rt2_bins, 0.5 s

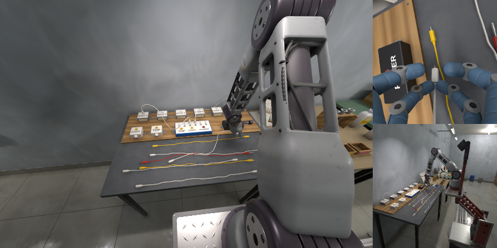R 732 -203 91, 23 -47 -85, -93 16 -34, 22, tips 18 -19 131, 18 19 130, -18 9 146, -18 -8 146. Base. Head -6 45. Camera 231 182 692, 71 -7 -70, -10 -100 0

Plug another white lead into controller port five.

0 162 183 141 194 106 132 210 128 128 128 128 128 128 128 128 128 128 128 128 128 128 128 128 128
